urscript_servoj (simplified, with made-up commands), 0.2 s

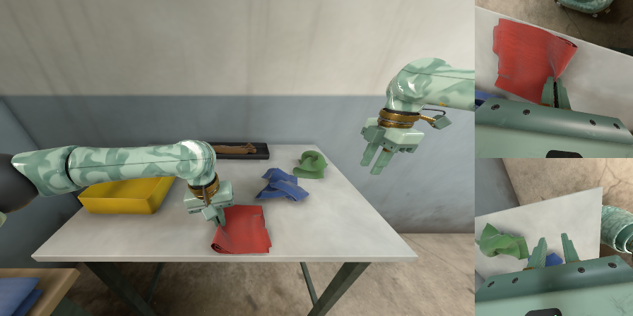R joints 140 48 -120 77 149 -112 -31, 589 -371 993, 0 0 -100, -100 -1 0, 30. L joints 111 28 -95 103 122 -89 104, 508 48 863, 1 -20 -98, -5 98 -20, 5. Torso joints 188. Base. Head 0 32. Camera 227 0 1242, 85 0 -52, 0 -100 0
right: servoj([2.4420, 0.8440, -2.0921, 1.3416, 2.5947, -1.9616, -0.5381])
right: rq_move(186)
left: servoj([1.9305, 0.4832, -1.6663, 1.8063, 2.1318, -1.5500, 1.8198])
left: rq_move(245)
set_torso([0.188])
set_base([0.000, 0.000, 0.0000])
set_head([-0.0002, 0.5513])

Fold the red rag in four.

left: servoj([1.9758, 0.4682, -1.6781, 1.7950, 2.1888, -1.6047, 1.8259])
set_base([0.000, 0.000, 0.0001])
set_head([-0.0023, 0.5509])
